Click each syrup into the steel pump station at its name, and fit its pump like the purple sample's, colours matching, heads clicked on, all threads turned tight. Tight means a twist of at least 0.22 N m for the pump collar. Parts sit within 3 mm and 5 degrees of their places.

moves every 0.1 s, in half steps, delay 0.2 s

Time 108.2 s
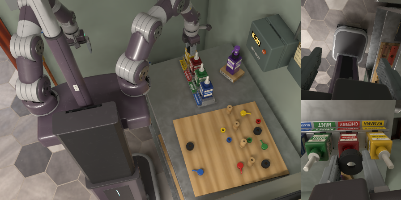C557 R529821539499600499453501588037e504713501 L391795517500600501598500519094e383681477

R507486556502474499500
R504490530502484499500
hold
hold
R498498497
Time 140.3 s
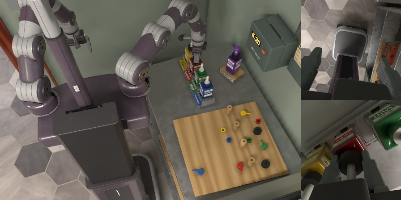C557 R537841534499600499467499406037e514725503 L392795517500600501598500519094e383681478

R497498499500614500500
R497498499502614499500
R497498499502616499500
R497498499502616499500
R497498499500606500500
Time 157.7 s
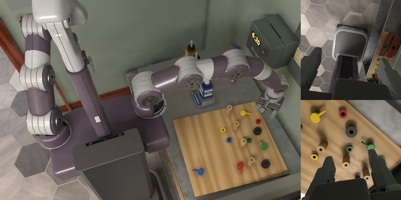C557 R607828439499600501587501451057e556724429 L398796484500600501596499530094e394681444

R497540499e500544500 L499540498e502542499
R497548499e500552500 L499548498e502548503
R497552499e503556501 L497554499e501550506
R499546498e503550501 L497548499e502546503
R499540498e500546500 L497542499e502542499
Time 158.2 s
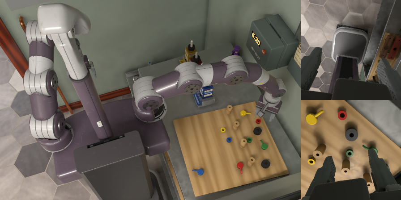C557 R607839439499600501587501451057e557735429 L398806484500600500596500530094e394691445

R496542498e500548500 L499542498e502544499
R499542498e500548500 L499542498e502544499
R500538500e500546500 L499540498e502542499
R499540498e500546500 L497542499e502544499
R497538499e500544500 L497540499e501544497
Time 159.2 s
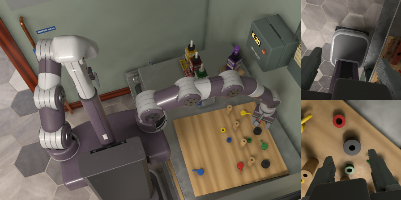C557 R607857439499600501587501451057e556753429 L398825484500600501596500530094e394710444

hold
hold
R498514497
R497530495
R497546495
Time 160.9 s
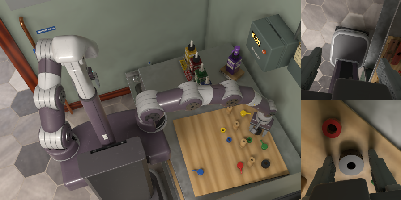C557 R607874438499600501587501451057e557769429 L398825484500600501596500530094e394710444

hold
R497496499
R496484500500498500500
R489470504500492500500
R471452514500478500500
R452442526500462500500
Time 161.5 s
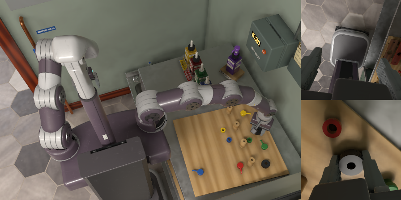C557 R607872439499600501588501452037e557766429 L398825484500600501596500530094e394710444

R434436538500444500500
R423436547500432500500
R418438553499426503500
R418440558499424503500
R422440560501424502500
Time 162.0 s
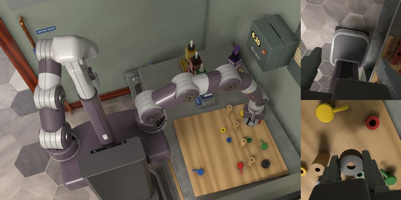C557 R593858447501600500600499494037e551742436 L398825484500600501596500530094e394710444

R425440562501424502500
R428438563499424503500
R430438567499424503500
R432438570501422502500
R436440572501422502500
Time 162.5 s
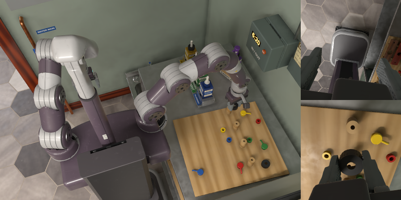C557 R573843463500600500582500558037e537725446 L398825484500600500596500530094e394710444

R438440576501422502500
R441440577501424502500
R445444581501422502500
R447450584500420500500 L498498497
R449462590500418500500
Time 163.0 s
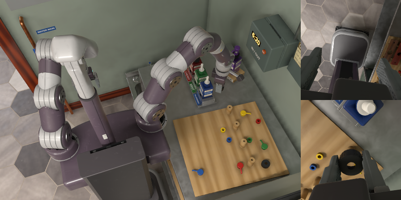C557 R557828482500600500527500596037e523715454 L398825484500600500596500530094e394710444

R450470597501416502500
R453476597501416502500
R460480593501422502500
R470486571501440502500
R481490546503462501500
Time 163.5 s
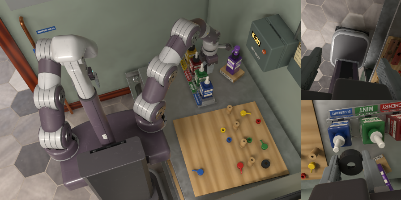C557 R545820505500600499456501590037e514716465 L398825484500600501596500530094e394710444

R489492520503482501500
hold
hold
hold
hold
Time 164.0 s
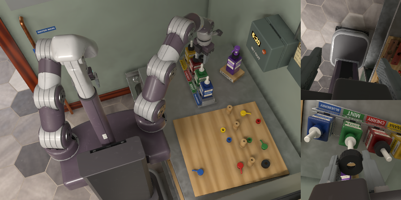C557 R541818514499600500436500577037e513717468 L398825484500600501596500530094e394710444

R499498498
R499504498
R501514497
R501528497
R499540498
R499544498
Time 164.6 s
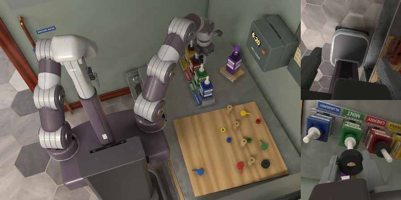C557 R541820514499600500436500577037e514719469 L398825484500600501596500530094e394710444

R499538498
R498530497
R498522497
R498522497
R498528497
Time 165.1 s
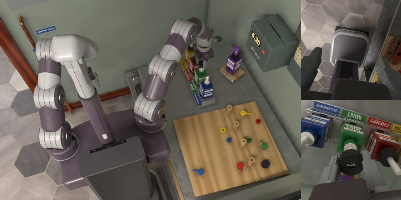C557 R541831514499600500436500577037e515725472 L398825484500600500596500530094e394710444

R498530497
R499528498
R499522498
R498518497
R498512497502524499500
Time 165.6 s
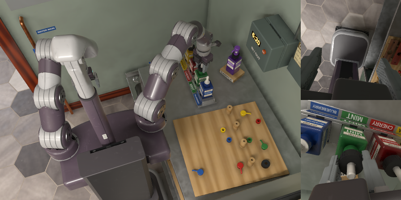C557 R541838514499600500436500577037e517730474 L398825484500600500596500530094e394710444

R499504498502568499500
R499502498500600500500
R499502498500612500500
R499502498500616500500
R497502499500618500500
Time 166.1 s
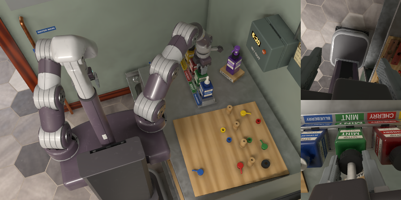C557 R541840514499600500480500598037e517731474 L398825484500600501596499530094e394710444

R497502499500616500500
R497502499500616500500
R497502499500614500500
R497502499500616500500
R497502499501614502500
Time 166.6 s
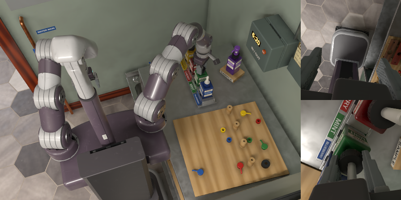C557 R541840514500600500574501567037e517731474 L398825484500600501596500530094e394710444

R497502499501618502500
R497502499500618500500
R497502499500616500500
R497502499502616499500
R497500499502616499500
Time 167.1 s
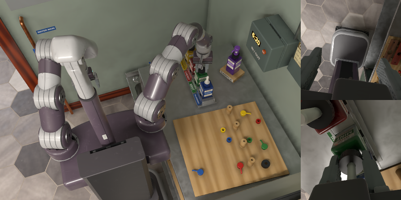C557 R542840514500600499596500472037e517731474 L398825484500600501596500530094e394710444

R497500499501616502500
R497500499501616502500
R497500499500616500500
R498500501502616499500
R498500501502616499500
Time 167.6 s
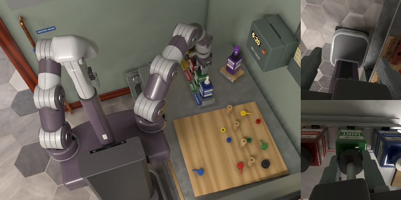C557 R542841514500600499526499403037e517731474 L398825484500600501596500530094e394710444

R498500501502616499500
R498500501502616499500
R498500501502616499500
R498500501502618499500e505496504 Le499500498
R500500500502618499500
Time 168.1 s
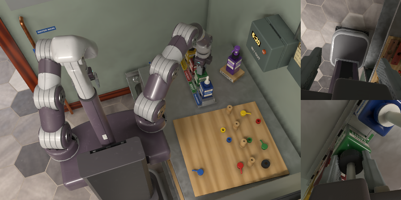C557 R542841514499600499431499428037e517732474 L398825484500600501596500530094e394710444

R500500500502614499500
R499500498502614499500
R499500498502592499500
R500500500500550500500
hold
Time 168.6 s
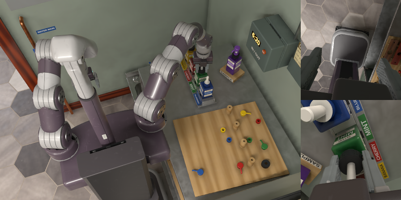C557 R541841514499600500402499521037e517731475 L398825484500600500596500530094e394710444

hold
R499498498
hold
hold
hold
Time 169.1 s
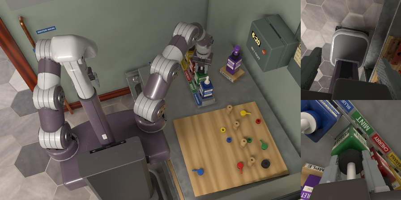C557 R541841514499600499406499533037e517731475 L398825484500600500596500530094e394710444

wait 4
R499498498500500500510
hold
hold
R498496497
hold
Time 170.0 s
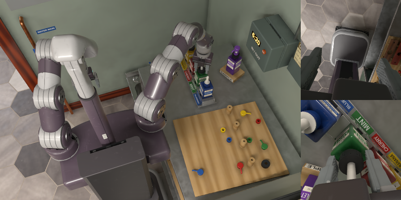C557 R542841514499600499406499533047e518731475 L398825484500600500596500530094e394710444

R499498498502472499500
R499500498502426499500
R499500498500396500500
R499498498500386500500
R499498498500386500500
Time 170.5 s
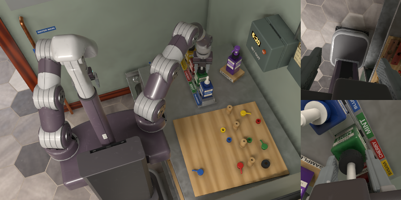C557 R542841514499600500401499489047e517731475 L398825484500600500596500530094e394710444

R499498498500384500500
R499498498500384500500
R498498497500384500500
R498498497500384500500
R498498497500384500500
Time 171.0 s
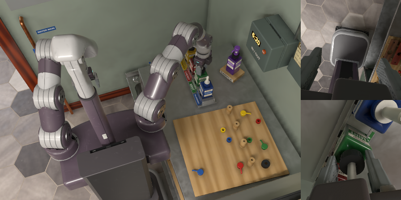C557 R542841514500600500458499409047e517731475 L398825484500600500596500530094e394710444

R499496498500384500500
R499496498500384500500
R497498499500384500500
R498498497500384500500
R498498497500384500500
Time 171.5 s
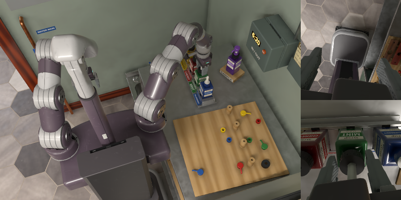C557 R541841514500600500556500417047e517731475 L398825484500600500596500530094e394710444

R498498497500384500500
R499498498500386500500
R499496498500384500500
R498496497500384500500
R498498497500384500500
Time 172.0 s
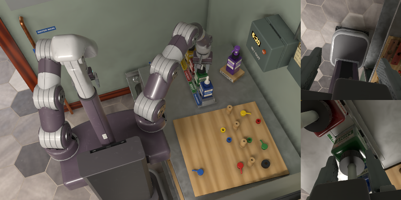C557 R541841514499600500600501506047e517731475 L398825484500600500596500530094e394710444

R498498497500386500500
R498498497500386500500
R501496497502384499500
R501498497502384499500
R499498498500384500500
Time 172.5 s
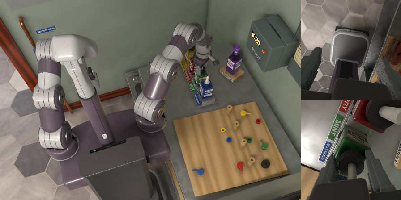C557 R541841514499600500546501589047e517731474 L398825484500600500596500530094e394710444

R499498498500384500500
R499496498500386500500
R500496496502386499500
R498496497502412499500
R498498497500458500500
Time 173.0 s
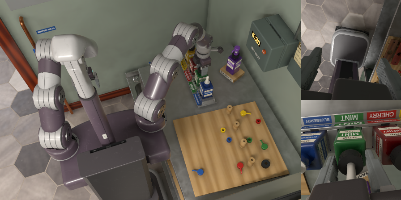C557 R542841514499600500446500584047e517731474 L398825484500600500596500530094e394710444

hold
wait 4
R498496497
hold
hold
R501496497500500500487
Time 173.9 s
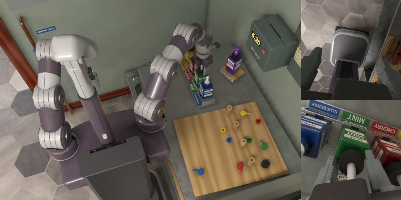C557 R541841514499600499432500573047e517731474 L398825484500600500596500530094e394710444

hold
hold
R498498497502528499500
R498498497502574499496
R498498497500606500500
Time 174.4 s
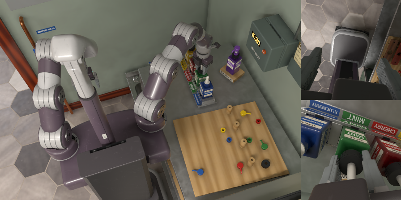C557 R541841514499600500437500578037e517731474 L398825484500600500596500530094e394710444

R498498497500614500500
R498498497500614500500
R498498497500614500500
R498498497500616500500
R498498497500618500500
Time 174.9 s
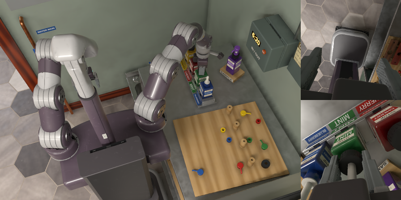C557 R541841514499600500529500596037e517731474 L398825484500600500596500530094e394710444

R498498497500616500500
R498498497500616500500
R498498497500616500500
R498498497500616500500
R498498497500616500500
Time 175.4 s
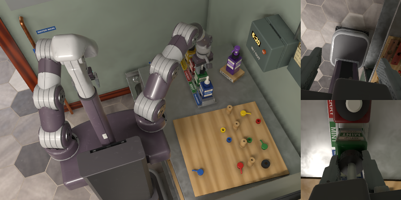C557 R541841514499600500597501523037e517732474 L398825484500600500596500530094e394710444

R498498497500616500500
R498498497500616500500
R498498497500616500500
R498498497500618500500
R498498497500616500500
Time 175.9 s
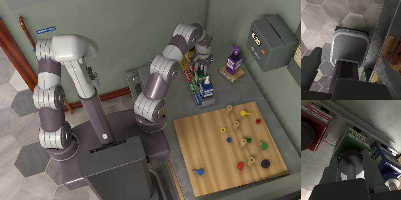C557 R542841514499600500569500428037e517732474 L398825484500600500596500530094e394710444

R496498498500614500500
R496498498500616500500
R498498497500616500500
R498498497500616500500
R498498497500616500500
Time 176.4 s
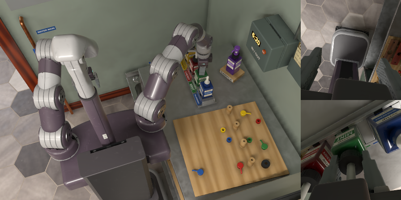C557 R542842514499600500474500404037e517732474 L398825484500600500596500530094e394710444

R499498498500616500500e504498507 Le500500500
R499498498500616500500
R499498498500618500500
R499498498500616500500
R499498498500614500500
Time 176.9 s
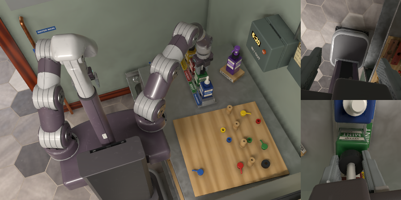C557 R542842514499600500404499474037e518731475 L398825484500600501596499530094e394710444

R499498498500586500500
R499498498500542500500
hold
hold
R499498498500500500510
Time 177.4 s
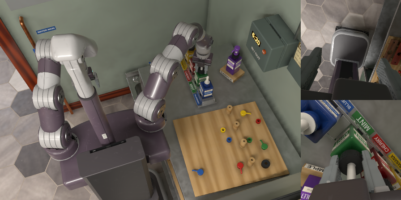C557 R541842514499600500406500533037e518731475 L398825484500600501596500530094e394710444

hold
hold
R498496497
R498496497500490500500
R498496497500452500500
R499498498500414500500
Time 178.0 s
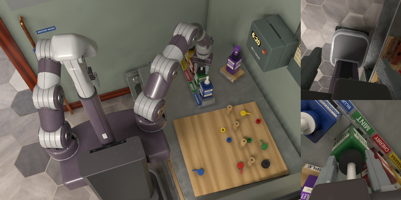C557 R542842514499600500405500532047e517731475 L398825484500600500596500530094e394710444

R499498498500396500500
R499498498500392500500
R499498498500392500500
R499498498500392500500
R498498497500392500500
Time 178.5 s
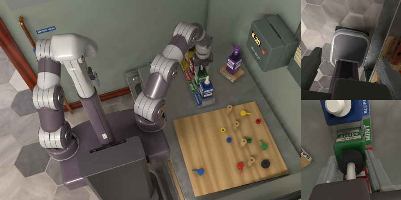C557 R542842514500600499411499455047e517732475 L398825484500600500596500530094e394710444

R498496497501402502500
R498496497501440502500
R499498498500476500500
hold
hold
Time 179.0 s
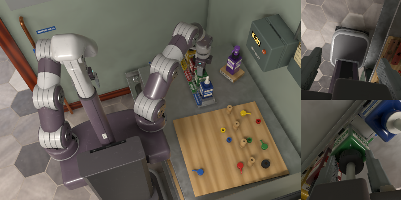C557 R541842514499600500465499406047e517731475 L398825484500600500596500530094e394710444

R498496497500502500485
hold
hold
R499498498
R499498498500510500500
